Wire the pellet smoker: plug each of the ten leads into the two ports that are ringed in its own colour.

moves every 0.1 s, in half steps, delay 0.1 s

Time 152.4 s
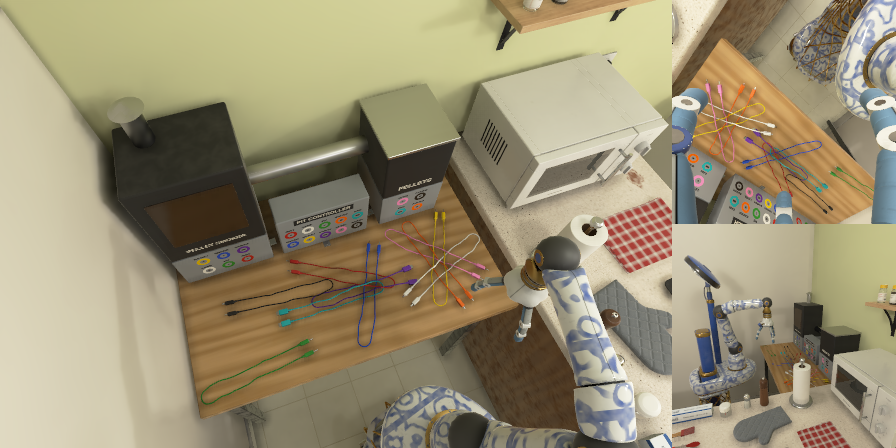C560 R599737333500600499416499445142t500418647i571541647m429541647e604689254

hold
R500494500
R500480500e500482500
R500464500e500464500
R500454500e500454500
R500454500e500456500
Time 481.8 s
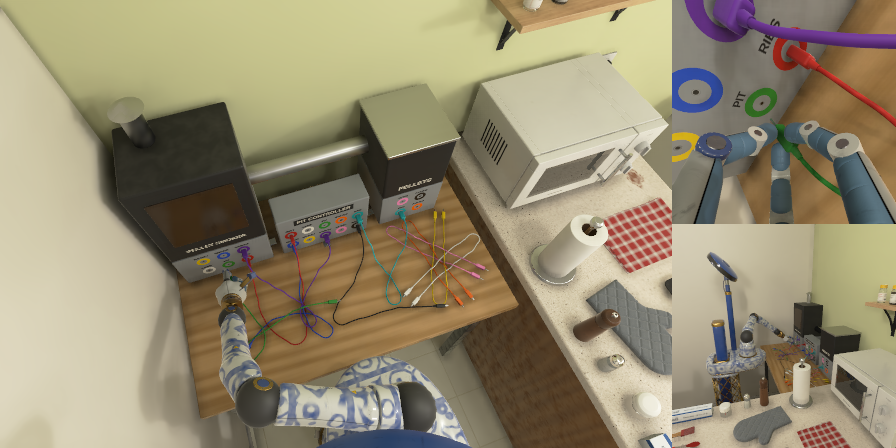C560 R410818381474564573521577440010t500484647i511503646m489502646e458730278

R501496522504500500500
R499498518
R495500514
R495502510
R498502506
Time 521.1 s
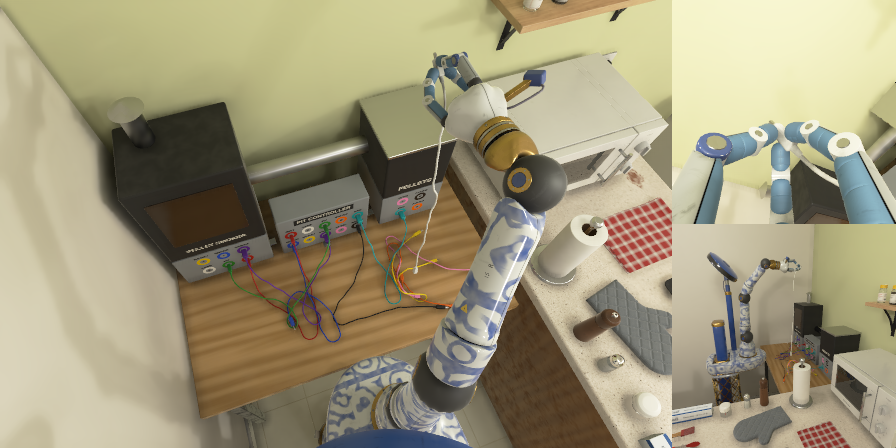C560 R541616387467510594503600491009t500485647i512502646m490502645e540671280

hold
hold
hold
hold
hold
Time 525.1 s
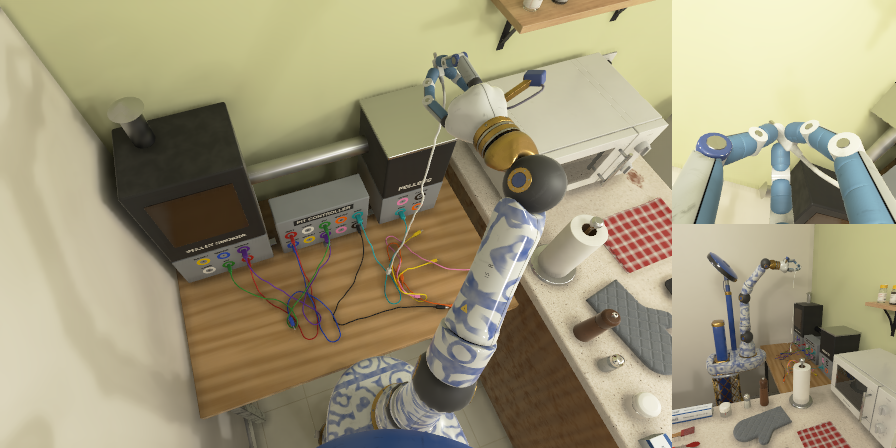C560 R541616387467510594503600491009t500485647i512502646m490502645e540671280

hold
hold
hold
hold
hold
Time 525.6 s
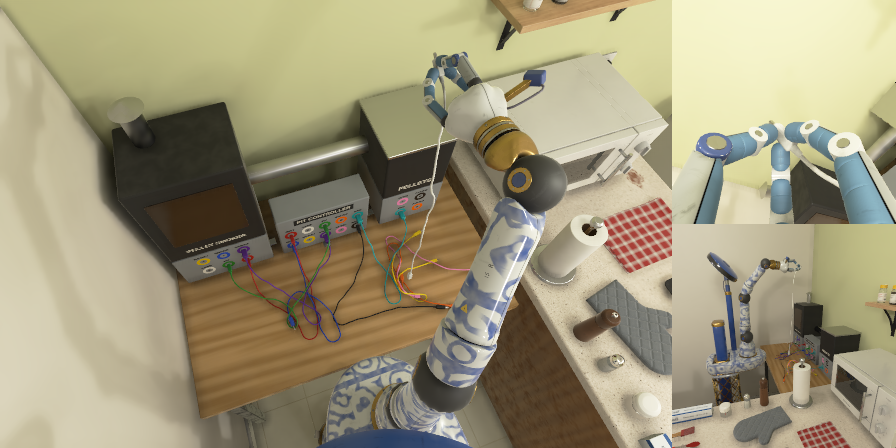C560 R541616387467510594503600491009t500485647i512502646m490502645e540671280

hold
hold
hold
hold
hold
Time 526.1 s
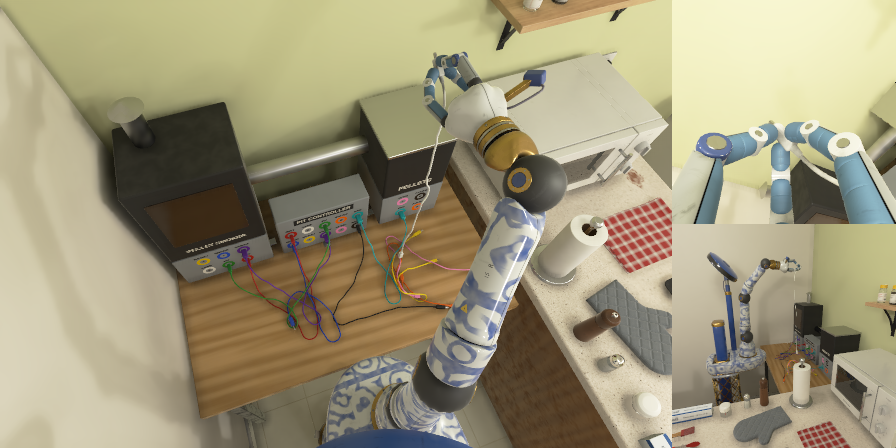C560 R541616387467510594503600491009t500485647i512502646m490502645e540671280

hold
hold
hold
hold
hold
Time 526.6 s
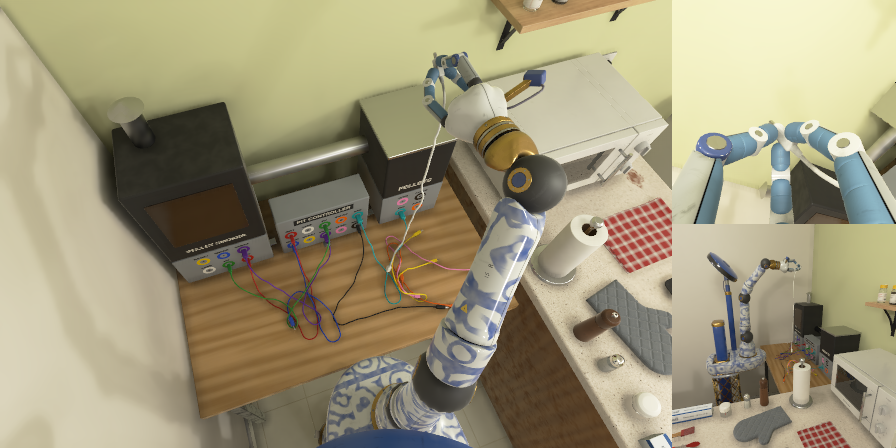C560 R541616387467510594503600491009t500485647i512502646m490502645e540671280

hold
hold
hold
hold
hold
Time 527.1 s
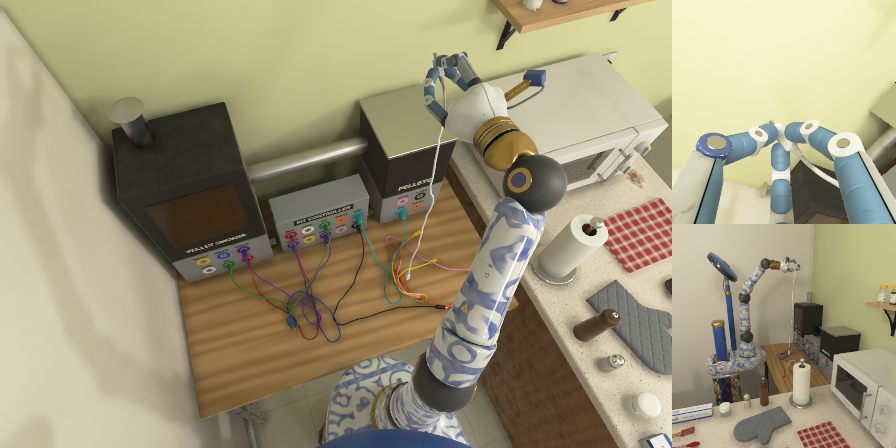C560 R541616387467510594503600491009t500485647i512502646m490502645e540671280

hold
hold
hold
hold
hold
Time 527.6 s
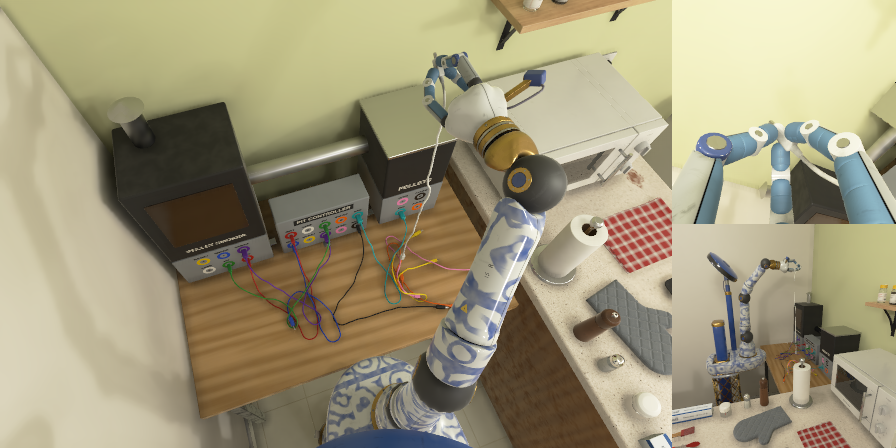C560 R541616387467510594503600491009t500485647i512502646m490502645e540671280

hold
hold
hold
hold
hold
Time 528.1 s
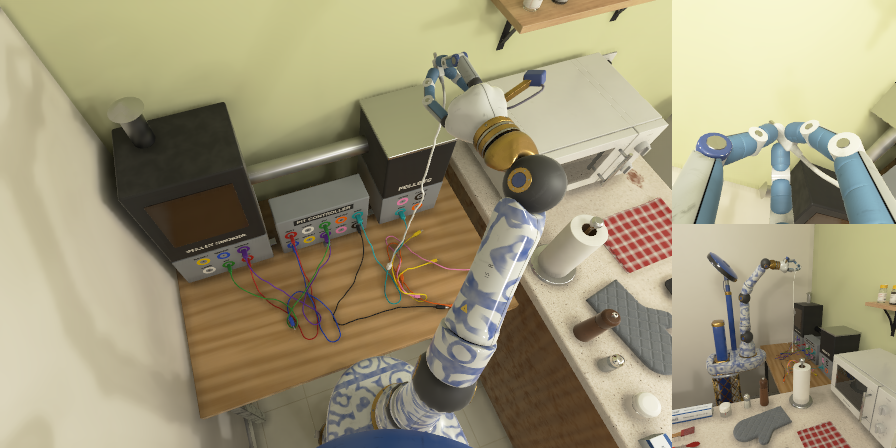C560 R541616387467510594503600491009t500485647i512502646m490502645e540671280

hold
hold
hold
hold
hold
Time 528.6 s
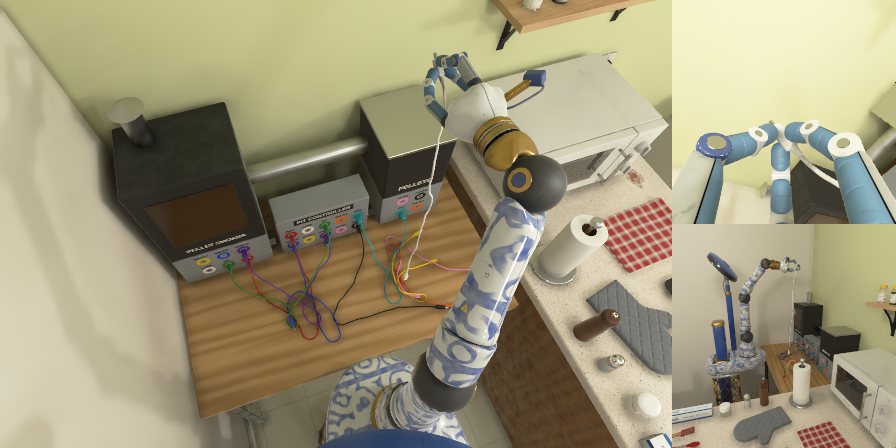C560 R541616387467510594503600491009t500485647i512502646m490502645e540671280

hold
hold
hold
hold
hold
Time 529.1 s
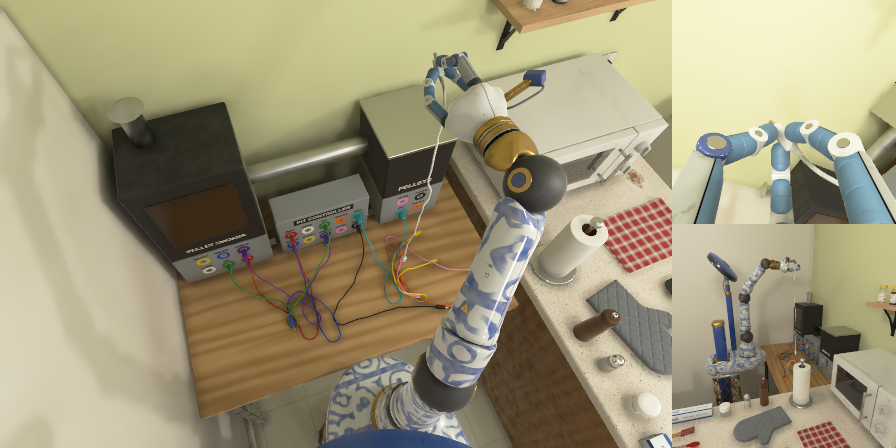C560 R541616387467510594503600491009t500485647i512502646m490502645e540671280

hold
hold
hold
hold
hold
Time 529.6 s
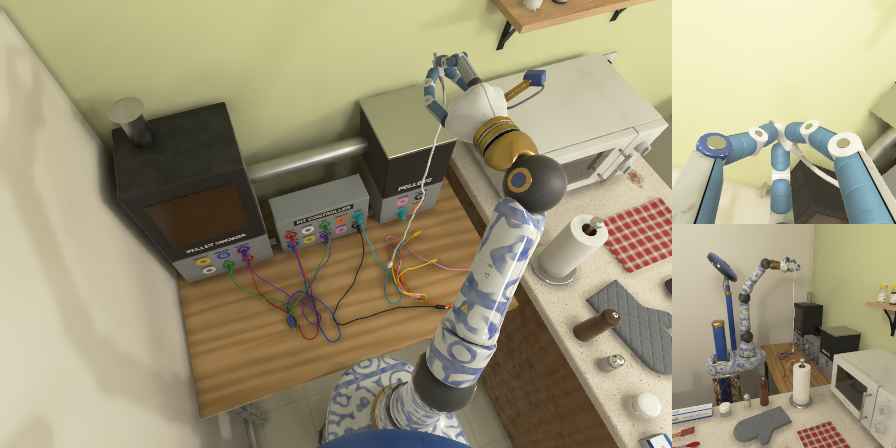C560 R541616387467510594503600491009t500485647i512502646m490502645e540671280

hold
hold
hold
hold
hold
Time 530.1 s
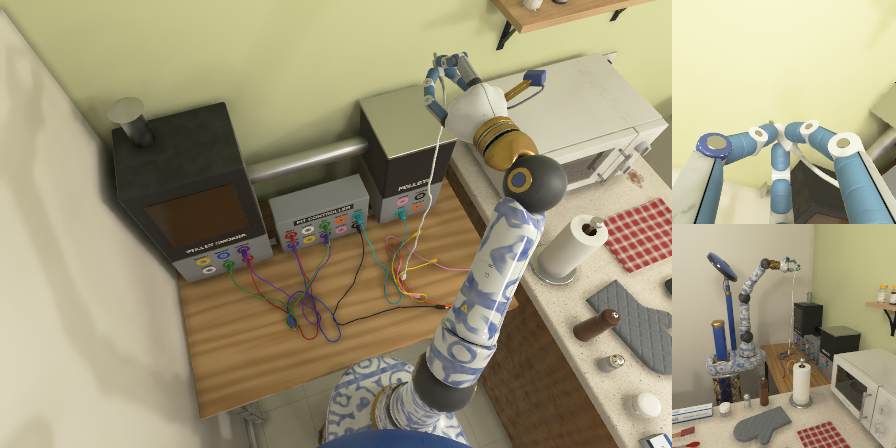C560 R541616387467510594503600491009t500485647i512502646m490502645e540671280

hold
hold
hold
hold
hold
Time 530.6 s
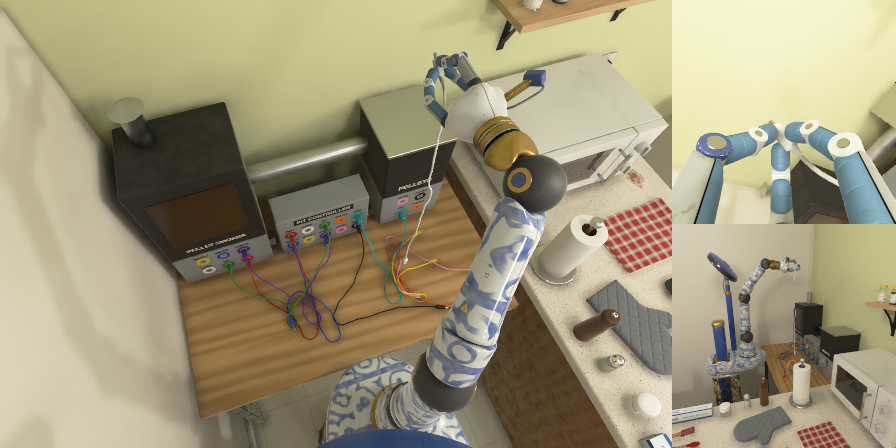C560 R541616387467510594503600491009t500485647i512502646m490502645e540671280

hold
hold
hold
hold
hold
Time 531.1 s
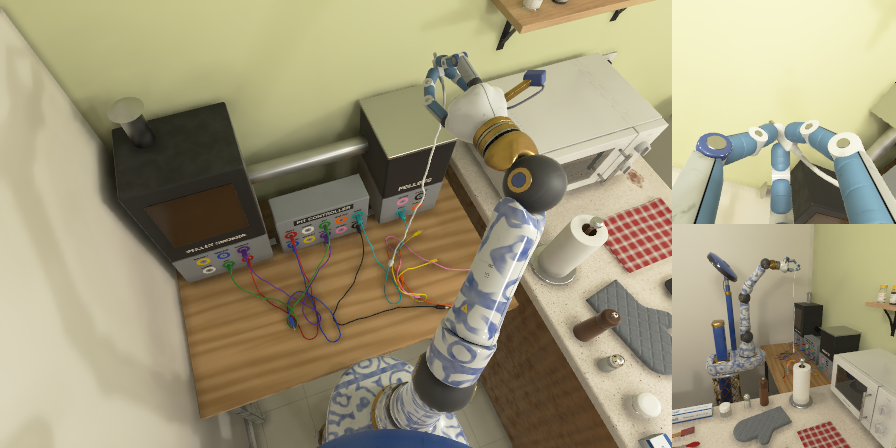C560 R541616387467510594503600491009t500485647i512502646m490502645e540671280

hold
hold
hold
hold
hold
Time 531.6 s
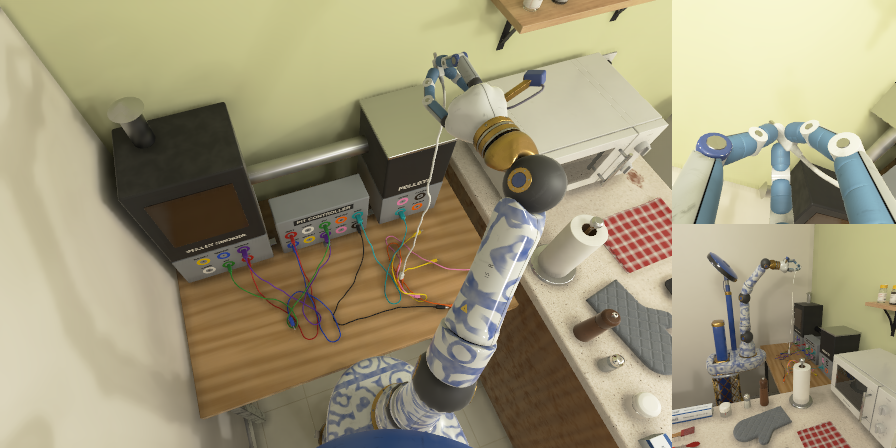C560 R541616387467510594503600491009t500485647i512502646m490502645e540671280

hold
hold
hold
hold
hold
